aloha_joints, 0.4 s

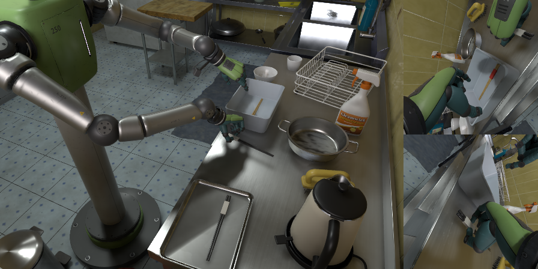R joints 53 1 -63 55 42 -43 -33, 671 97 827, 41 -12 -90, 30 95 2, 5, tips 18 32 107, 18 60 108, 6 44 65, -9 40 58, -21 40 53. L joints 47 45 -51 101 23 -74 16, 626 293 948, 18 47 -87, -94 33 -1, 49, tips 15 -3 124, 15 -91 126, 6 -43 74, -10 -40 66, -21 -39 59. Camera 817 -720 1564, -25 71 -65, 95 32 -2
[0.821, 0.783, -0.889, 1.765, 0.401, -1.300, 0.274, 0.51, 0.015, -0.003, 0.124, 0.015, -0.091, 0.126, 0.006, -0.043, 0.074, -0.010, -0.040, 0.066, -0.021, -0.039, 0.059, 0.924, 0.014, -1.093, 0.968, 0.737, -0.749, -0.575, 0.05, 0.018, 0.032, 0.107, 0.018, 0.060, 0.108, 0.006, 0.044, 0.065, -0.009, 0.040, 0.058, -0.021, 0.040, 0.053]

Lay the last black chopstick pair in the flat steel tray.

[0.821, 0.782, -0.889, 1.764, 0.401, -1.300, 0.274, 0.52, 0.015, -0.003, 0.124, 0.015, -0.091, 0.126, 0.006, -0.043, 0.074, -0.010, -0.040, 0.066, -0.021, -0.039, 0.060, 0.936, 0.026, -1.086, 1.010, 0.732, -0.788, -0.554, 0.00, 0.017, 0.035, 0.105, 0.019, 0.054, 0.105, 0.006, 0.045, 0.064, -0.010, 0.042, 0.057, -0.021, 0.040, 0.052]
